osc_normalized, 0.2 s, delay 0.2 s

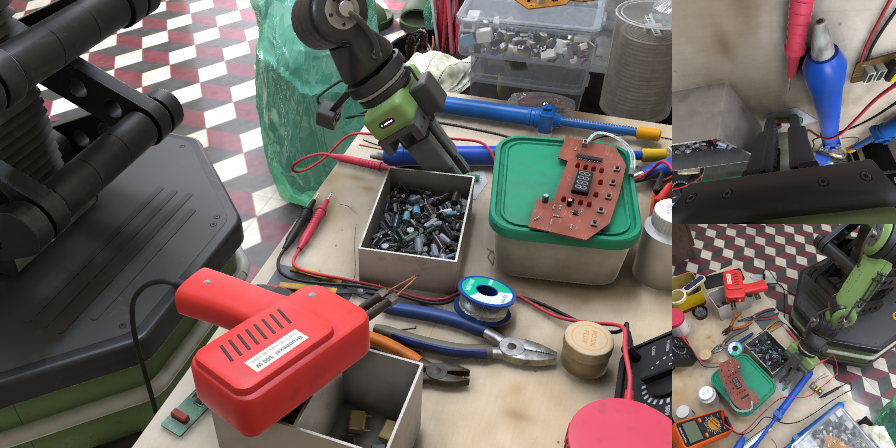R 505 175 21, 61 7 -79, -13 99 -1, 16. Camera 664 -508 494, -32 72 -61, 92 38 -4

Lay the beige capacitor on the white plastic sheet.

[0.000, 0.000, 0.000, 0.000, 0.000, 0.000, 0.35]
